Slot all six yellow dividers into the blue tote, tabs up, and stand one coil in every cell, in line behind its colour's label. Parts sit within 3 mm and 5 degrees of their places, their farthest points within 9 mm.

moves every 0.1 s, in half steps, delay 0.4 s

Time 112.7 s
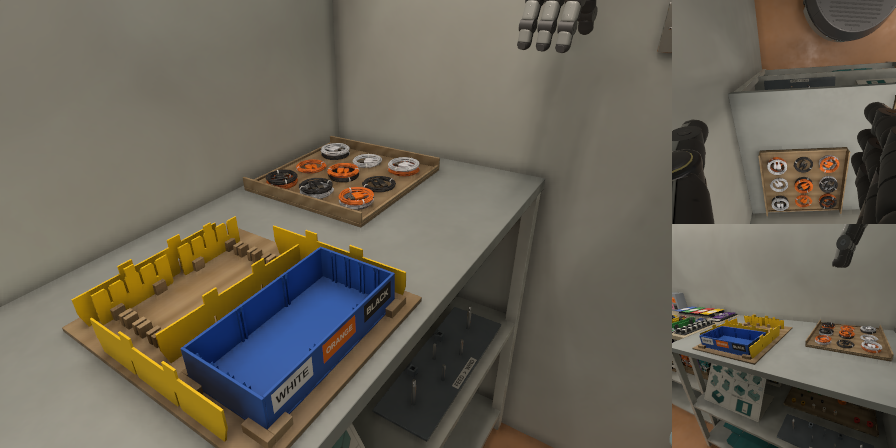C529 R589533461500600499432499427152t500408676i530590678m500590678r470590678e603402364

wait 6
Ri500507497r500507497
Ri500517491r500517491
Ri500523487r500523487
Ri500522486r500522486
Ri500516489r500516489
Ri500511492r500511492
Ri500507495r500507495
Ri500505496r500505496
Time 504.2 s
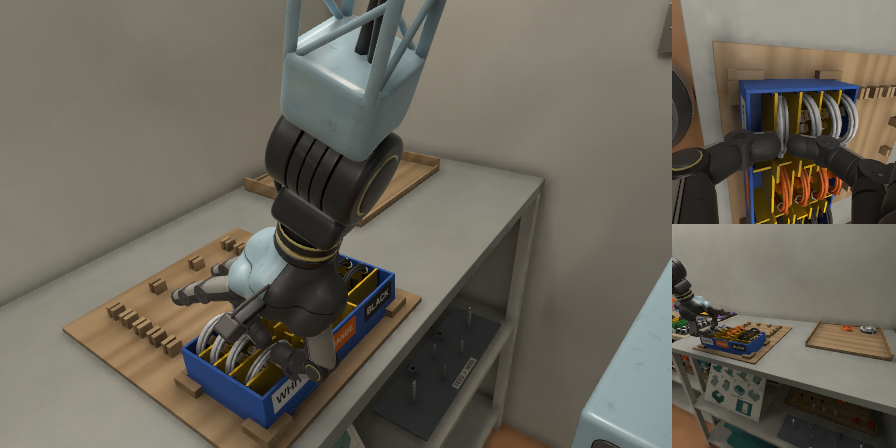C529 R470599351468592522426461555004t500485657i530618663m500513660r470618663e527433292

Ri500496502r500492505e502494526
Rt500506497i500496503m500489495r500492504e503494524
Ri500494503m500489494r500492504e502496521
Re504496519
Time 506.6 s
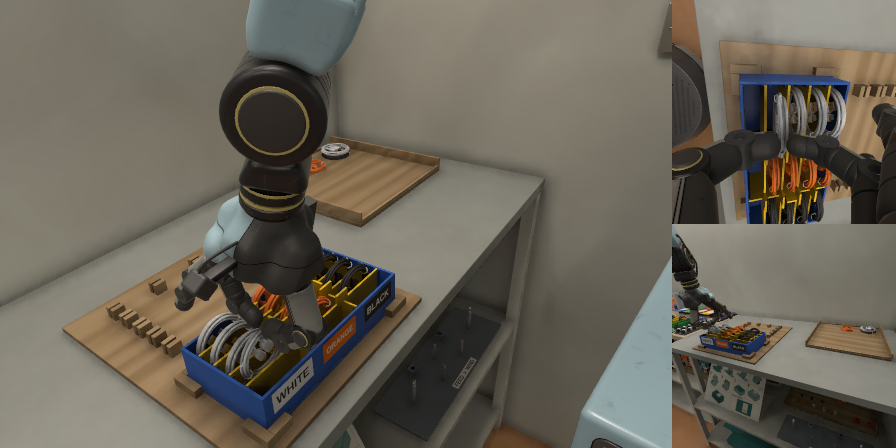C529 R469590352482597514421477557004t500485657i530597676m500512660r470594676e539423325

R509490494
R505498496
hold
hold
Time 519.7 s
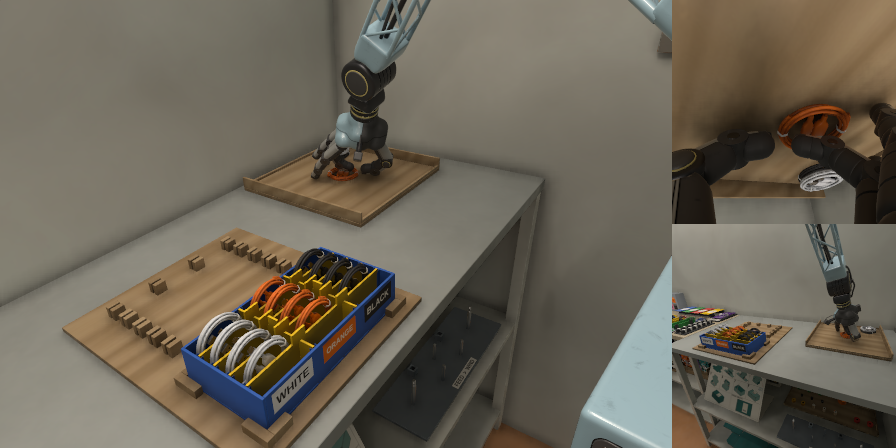C529 R501613515492591541403484517014t500480658i530594677m500517660r470604673e544468414

R495486489490538500500i500509493r500509492
R495488494491532499500i500509492r500507494
R496492495494522501500i500508493r500506495
R499496497497512501500
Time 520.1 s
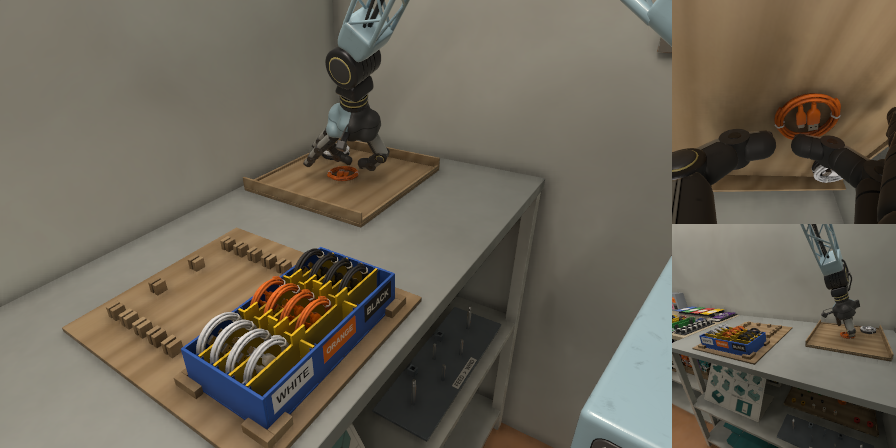C529 R500609513502593536410486541014t500480658i530612667m500517660r470616664e538468411

hold
hold
hold
hold
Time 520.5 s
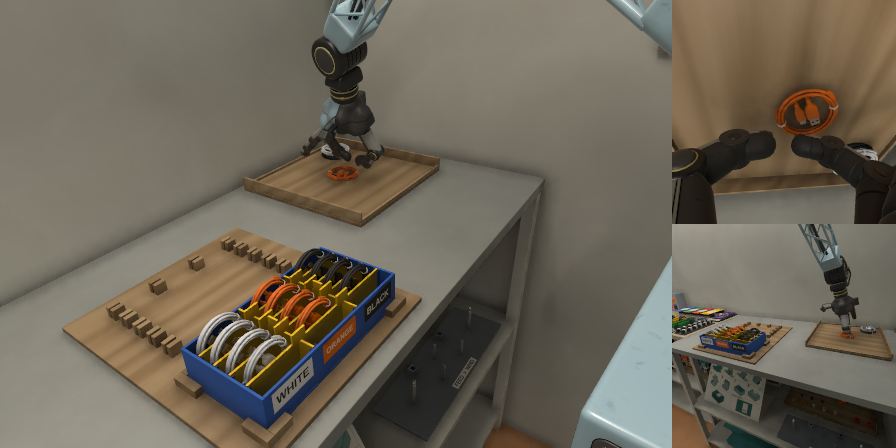C529 R499608512508595530420488559014t500480658i530623659m500517660r470624657e535469410

hold
hold
R502500501
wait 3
R500506500500504500500
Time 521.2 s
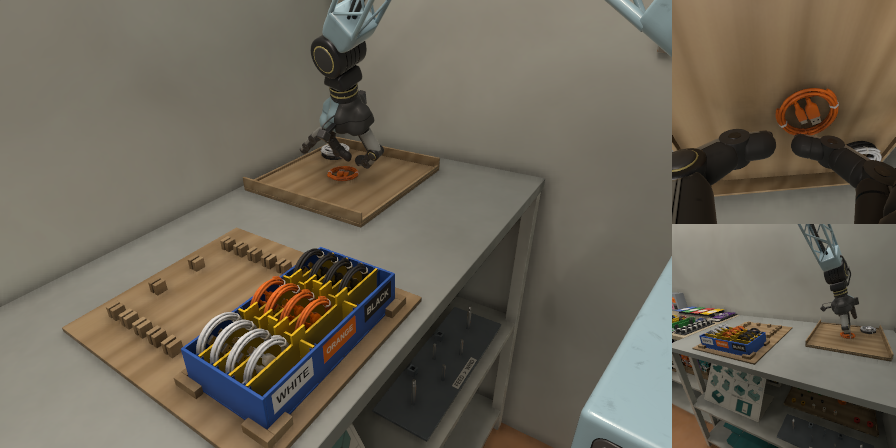C529 R499607512508595530421488560014t500480658i530624657m500517660r470625657e535469410

R500516500500506500500
R499528502500510500500
R497536501500510500500
R498536499500508500500
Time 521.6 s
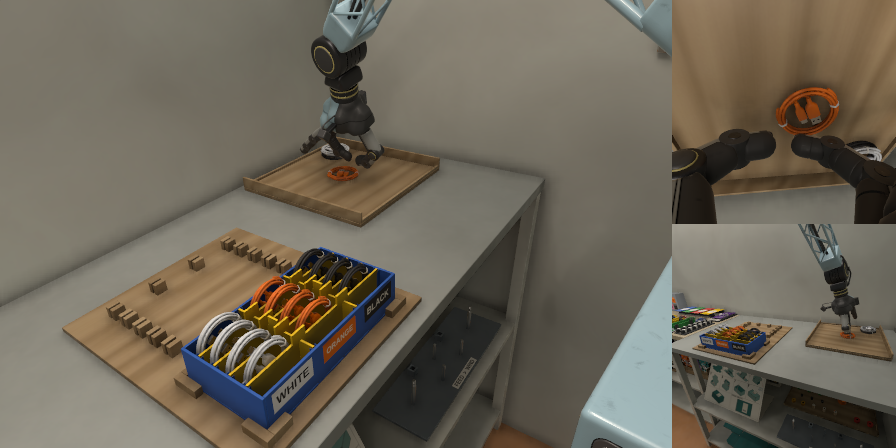C529 R499608512509595530421488560014t500480658i530624657m500517660r470625657e534469410

R500528500
R502516501
R500512500
hold
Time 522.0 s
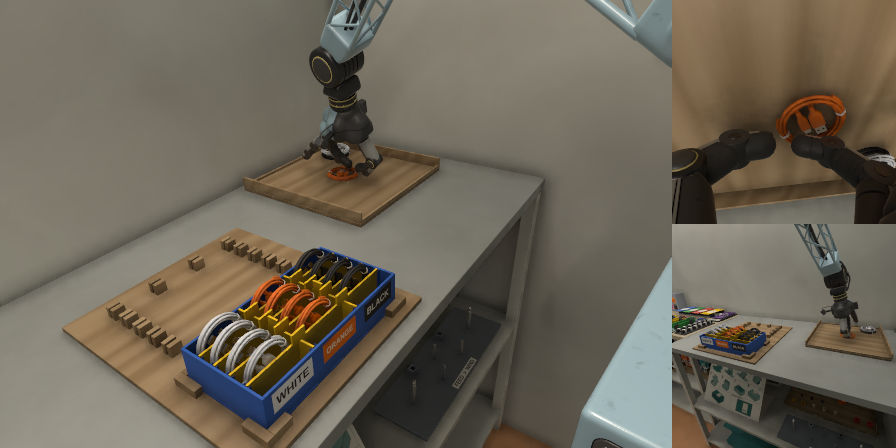C529 R499614512511595529425488565014t500480658i530624657m500517660r470625657e531474412

hold
hold
Rt500504499m500498501
Rt500505499m500496501
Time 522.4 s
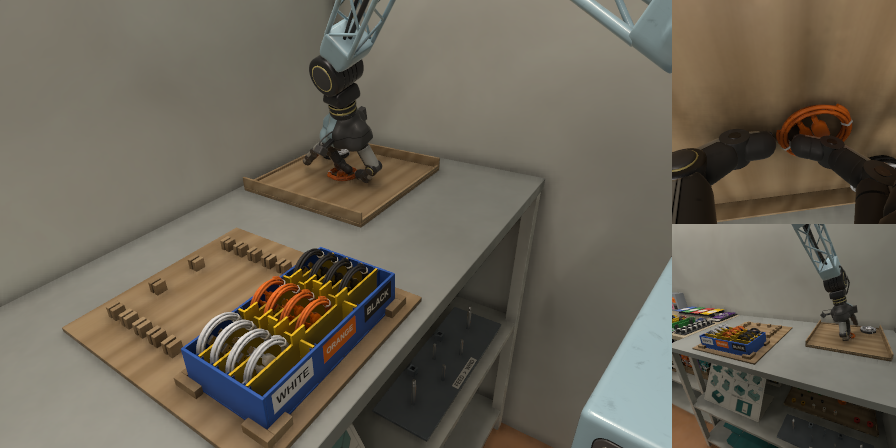C529 R499616512510595530425488566013t500480658i530624657m500516659r470625657e530475412

hold
Rt500504500m500497501
Rt500501500m500496501
Rt500500499m500499500
Rt500503497i500495504m500495497r500496504
Rt500506496i500493506m500491495r500493506
R503500499i500492506r500493506
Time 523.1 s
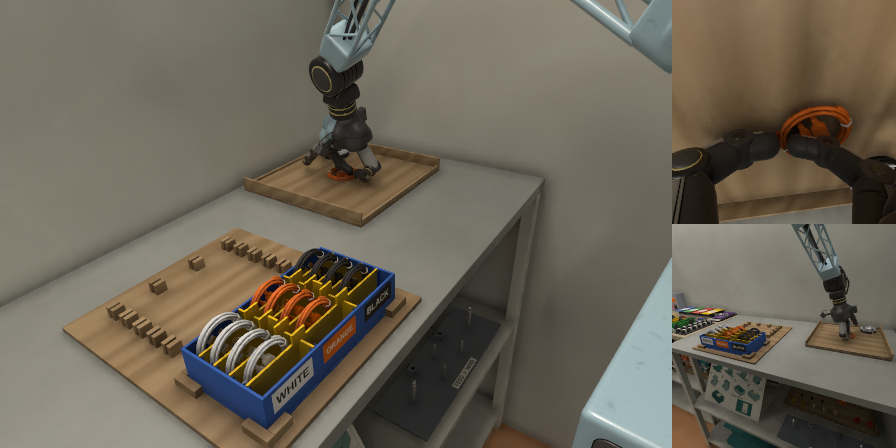C529 R499616512510595530425488565005t500484658i530624657m500513660r470625657e530475412

R501490498i500492506m500490495r500492506
R504478491495500504500t500507496i500492506m500489495r500492506
R505462479485500511500t500505498i500492505m500493497r500492506
R509456462477498518500t500504498i500492505m500494497r500492505
R511452449471498524500t500505497i500492505m500493496r500492505
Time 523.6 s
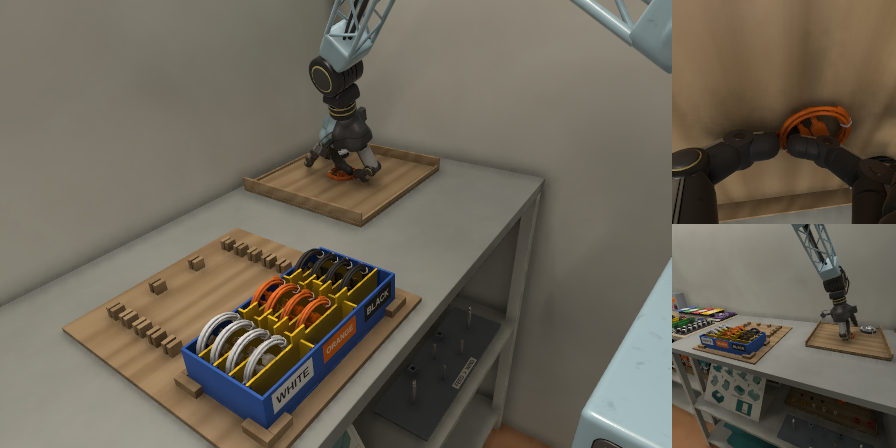C529 R499616512511595529425488565005t500484658i530617663m500512659r470618662e531475412

R510456429468496524500i500492505m500492496r500493504
R511458415467496526500t500506497i500492505m500490495r500492504
R511466403468496524500t500507496i500492504m500489494
R513470394470498525500i500494503r500494503
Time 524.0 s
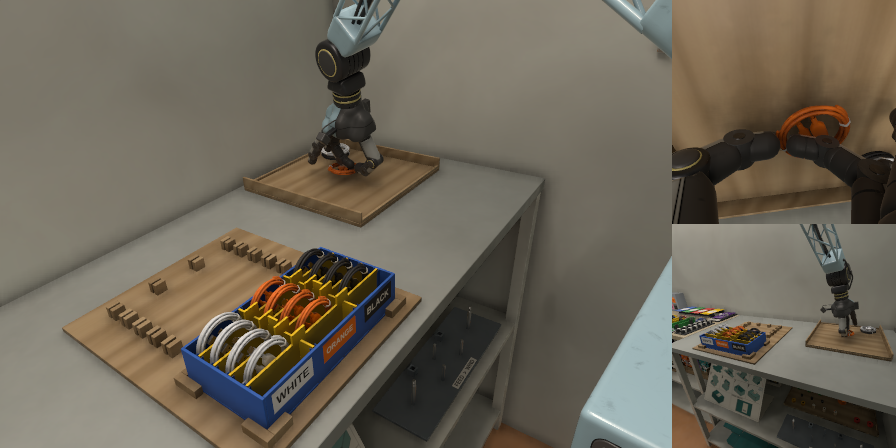C529 R500610506502598519426489566005t500484658i530608669m500512660r470608669e544467414

R512476389471498524500t500508496i500496502r500494503
R514480385472498522500i500497501e587472494
R512484384472496519500e581478495
R511488383472496519500
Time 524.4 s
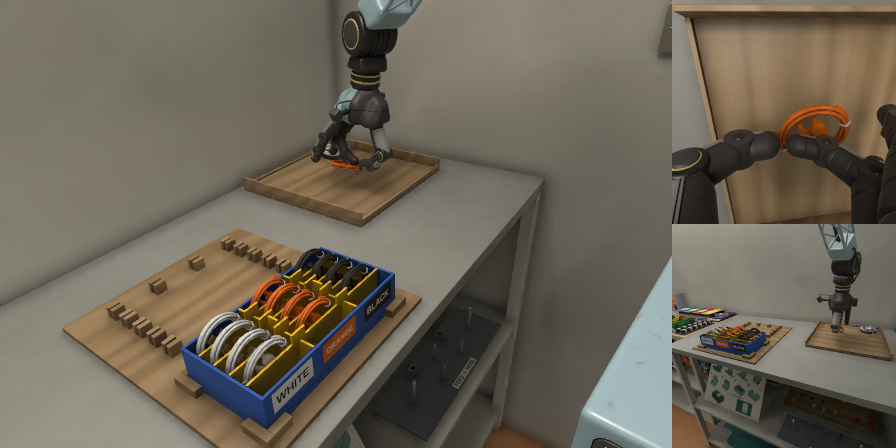C529 R501602489486599499426490566005t500484658i530598675m500512660r470600674e562458414

R509490385474496521500
R509494385475498519500
R512496384475498519500
R509498385474496521500
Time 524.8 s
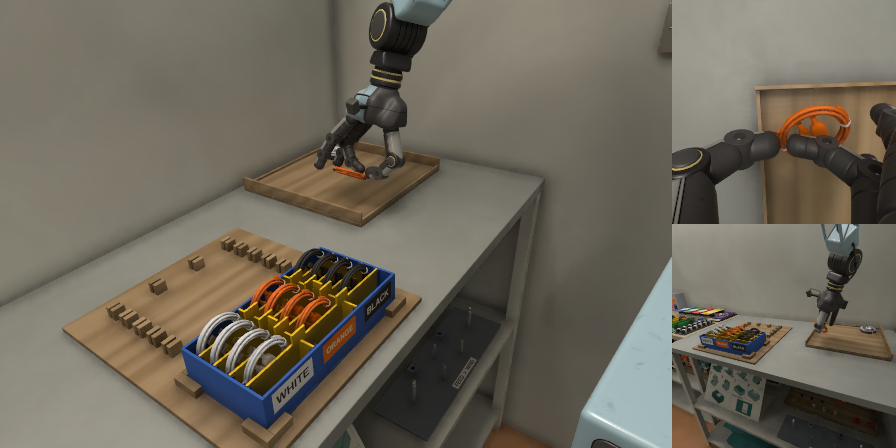C529 R504598466473595482426491567005t500484658i530594676m500512660r470595676e578453412

R509502385472496522500
R508508384472496522500
R507514385470498523500
R505518391468498524500
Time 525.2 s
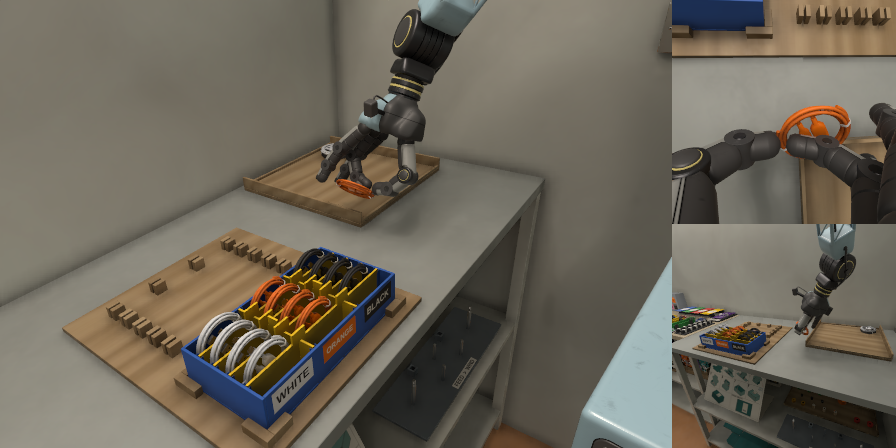C529 R505597442461586467426492567005t500484658i530594676m500512660r470595676e590451411

R503524405468496524500
R499530417467496526500
R496534432471496524500
R497536452476498520500
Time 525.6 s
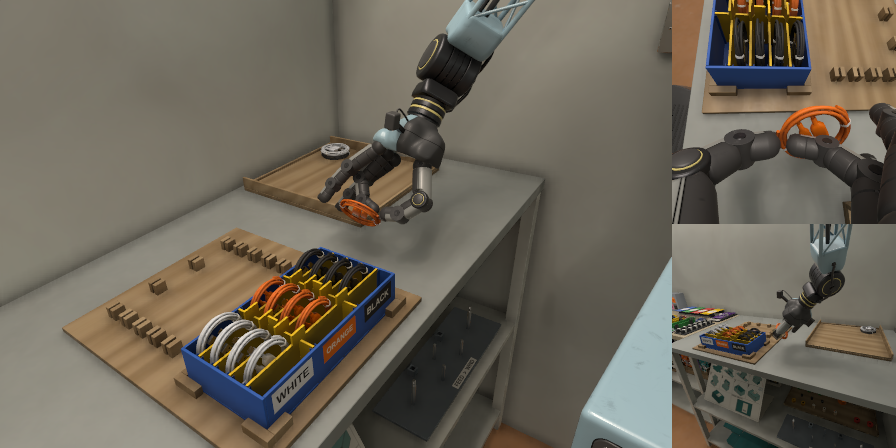C529 R507598419450572452426494567005t500484658i530594676m500512660r470595676e604458417

R499532470484498513500
R499526484t500505497m500491495r500499500
R501516496t500503498m500494497
Ri500501500r500501499
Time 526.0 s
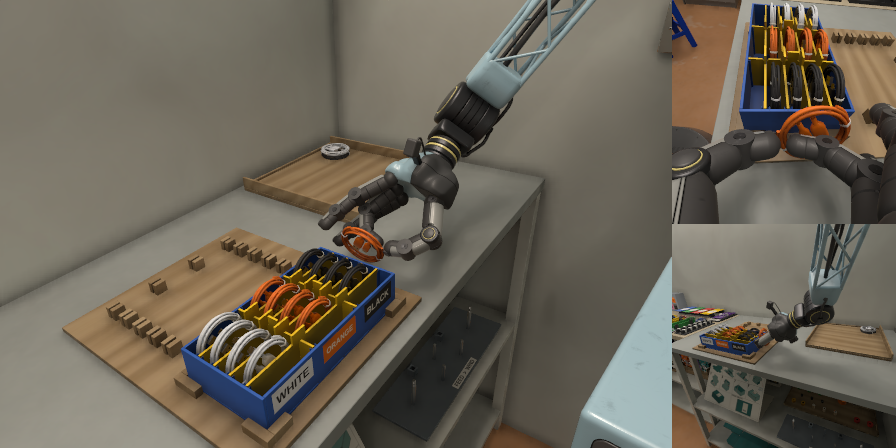C529 R506603403441552438425495566005t500484658i530594676m500512660r470595676e615477428

R500500500i500502499r500502499
Rt500504497m500493496
Rt500504498i500500499m500494497
Ri500501500
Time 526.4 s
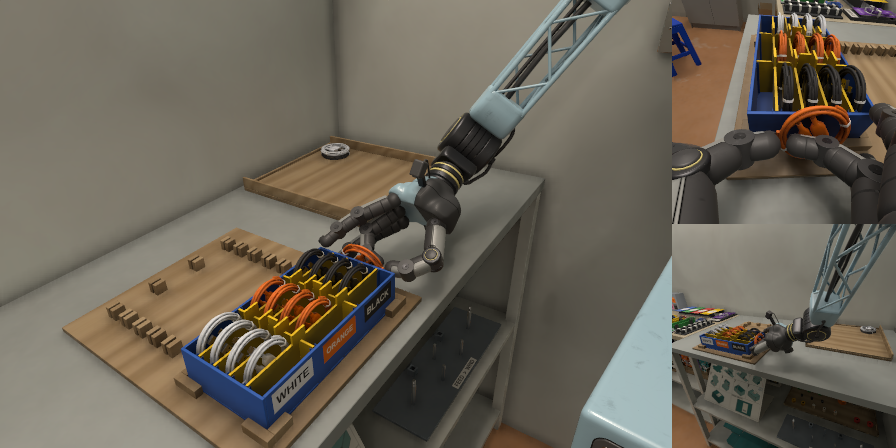C529 R506608400440547435425495566005t500484658i530594676m500512660r470594676e617484431

R500502500r500501500
hold
R500506500
R500508500t500503499m500496498
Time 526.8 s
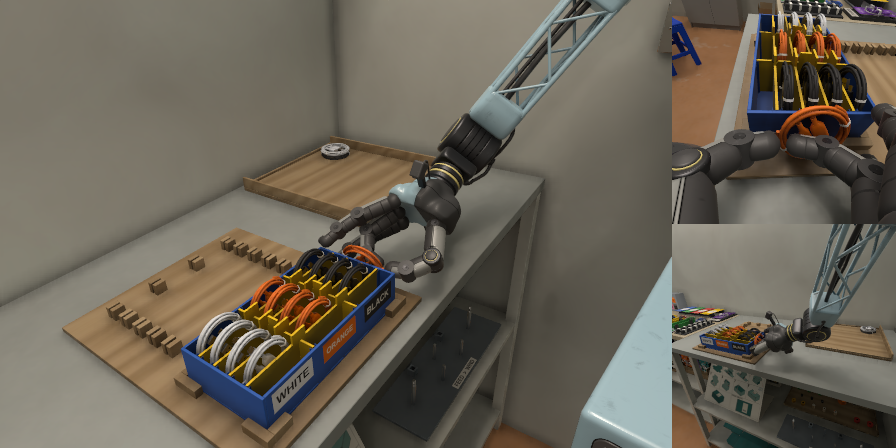C529 R506608401440547435425495566005t500484658i530596675m500512660r470596676e616483431

Rt500501499m500498499
Rt500499500m500501500
hold
Rt500498500m500502500
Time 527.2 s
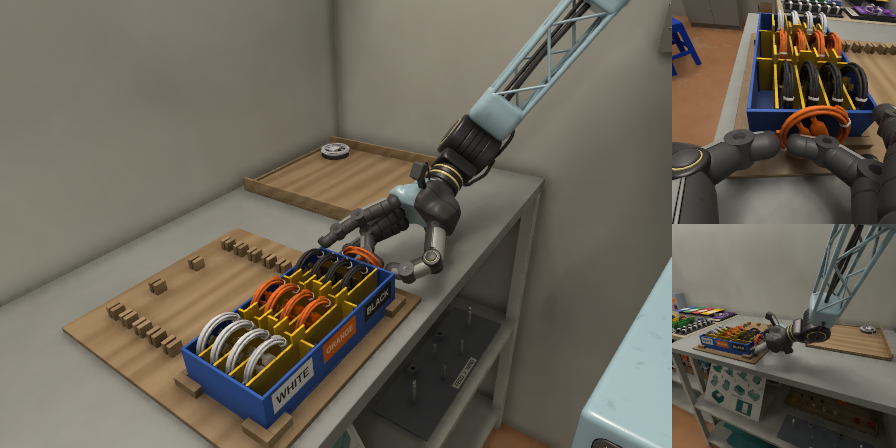C529 R506609401440547435425495566005t500484658i530598675m500512660r470597676e616484431

Rm500502500
Rt500498500m500502500
hold
Rm500501500
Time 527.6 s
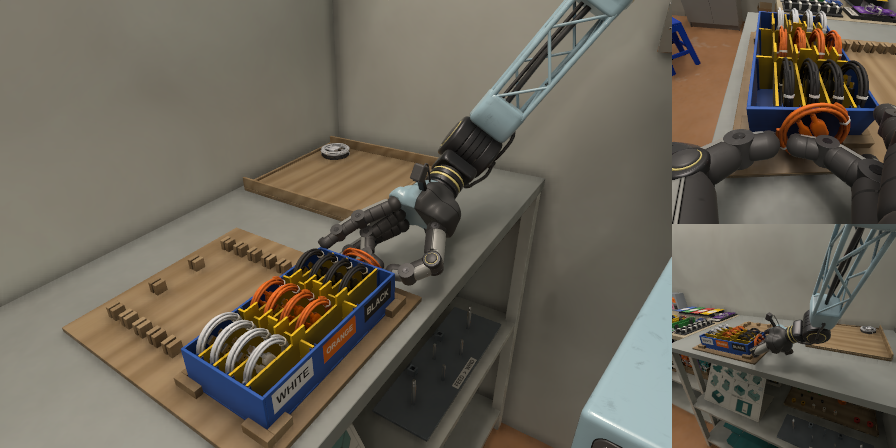C529 R506609401439546435425495566007t500483658i530598675m500513660r470597676e617485431

R501500498t500498500m500502500
R504500498
R508500506500498500500
R512498514503496499500i500498501
R510494517508490503500i500502499r500503498
R507488515514484505500i500515491r500515491
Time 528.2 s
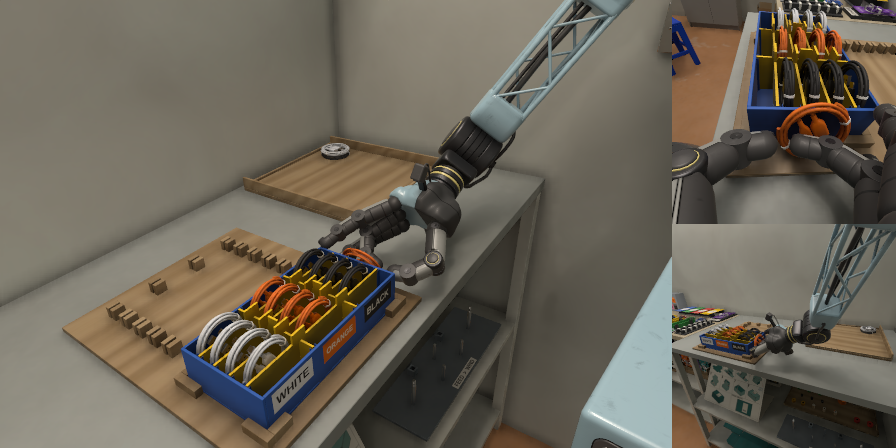C529 R506609400439546435425495566012t500481658i530598675m500516660r470597676e617485431

R502484511520476506500t500501500i500520488r500518489
R499480509523472506500i500521486r500520487
R495478507527468507500i500514490r500515489
R495478504527468507500i500508493r500510492
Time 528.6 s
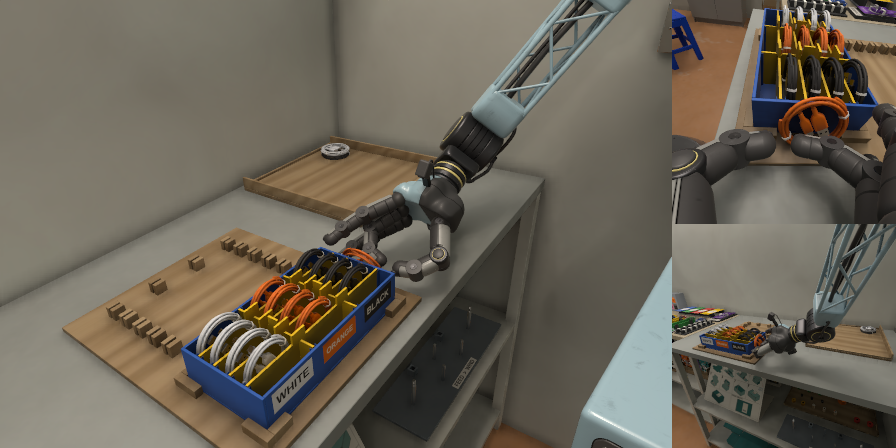C529 R509608403443549434422490561013t500480658i530601674m500517660r470600673e616482430

R493478503527468507500i500505496r500506495
R491480503527470507500
R489478502527470507500i500505496
R487478501526468508500i500503497
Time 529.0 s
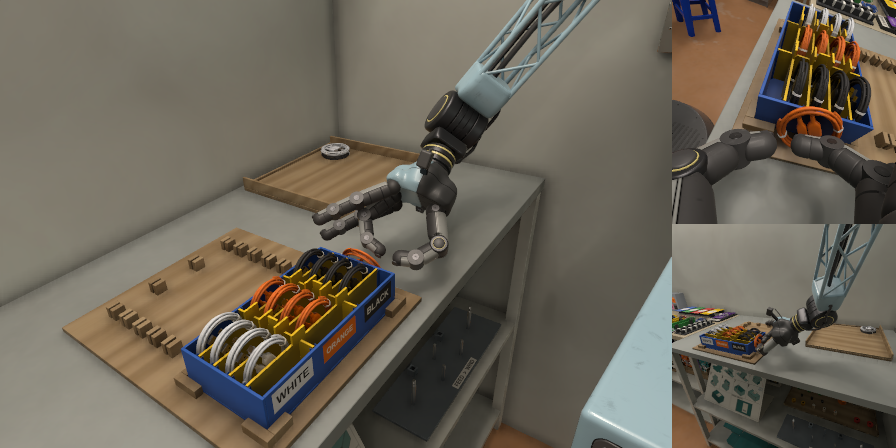C529 R508604405454558433412477541012t500481658i530623659m500517660r470621660e610474427

R487480498526468508500
R484482499527468507500
R485482497527470507500
R485480497529470508500
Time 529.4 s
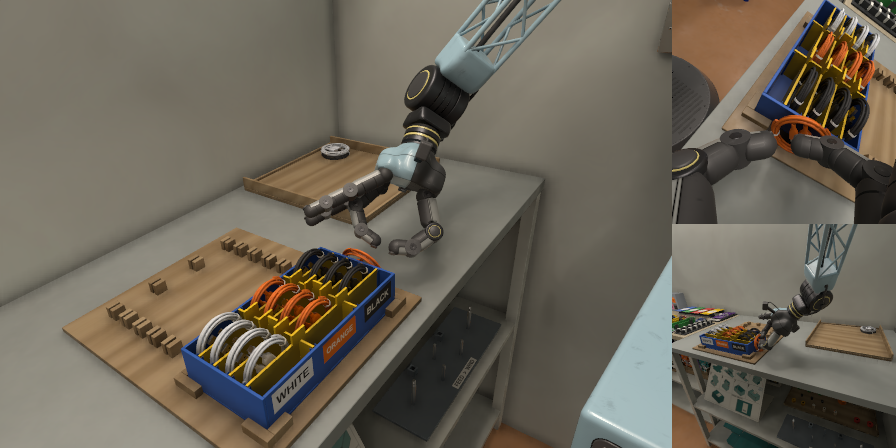C529 R507600405465568436407466516012t500481658i530624657m500517660r470624657e603466423

R485482497528470509500
R485484494526468508500
R486486493527468507500
R485486494527470507500
